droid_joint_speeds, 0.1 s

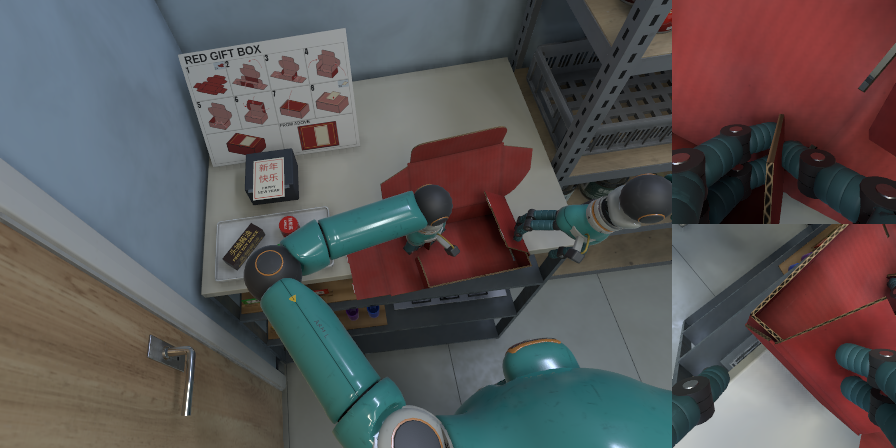R joints 107 73 -84 130 95 -55 22, 398 -86 101, 18 39 -90, 48 77 42, 68, tips 0 -43 146, 12 40 146, -12 44 147. L joints 93 57 -76 112 81 -81 19, 469 128 20, 17 -1 -99, -55 83 -10, 0, tips 0 5 143, 12 -9 146, -12 -9 146. Torso joints 462. Base. Camera 42 249 929, 48 7 -87, -8 -99 -12

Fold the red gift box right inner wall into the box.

[0.26, -0.25, -0.18, 0.24, -0.43, -0.17, 1.88, 0.43, 0.000, 0.012, 0.000, 0.000, 0.012, 0.002, 0.000, 0.000, 0.000, 0.00, -0.01, 0.00, -0.01, 0.00, 0.00, 0.00, 1.00, 0.000, 0.000, 0.000, 0.000, 0.000, 0.000, 0.000, 0.000, 0.000, 0.001, 0.000, 0.000, 0.00]
